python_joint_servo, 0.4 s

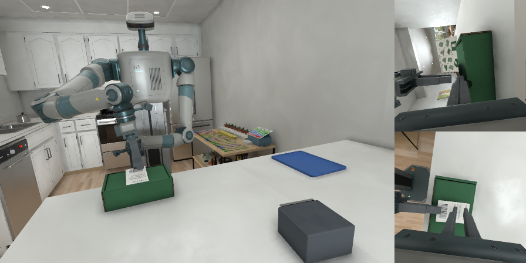R joints 63 28 -67 91 70 -92 -33, 640 -114 1059, 1 14 -99, 100 1 1, 20. L joints 11 -4 -65 92 -68 -69 165, 564 -127 1020, 99 1 -15, -15 0 -99, 0. Torso joints 928. Base. Camera 1368 -119 1325, -93 30 -22, 32 95 -6
right.servo_j([1.103, 0.485, -1.177, 1.594, 1.225, -1.607, -0.582])
right.gripper.move(0.020)
left.servo_j([0.194, -0.075, -1.135, 1.609, -1.195, -1.212, 2.881])
left.gripper.move(0.000)
torso.move(0.928)
base.move(0.000, 0.000, 0.000)

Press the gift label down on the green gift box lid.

right.servo_j([1.085, 0.481, -1.186, 1.577, 1.208, -1.584, -0.594])
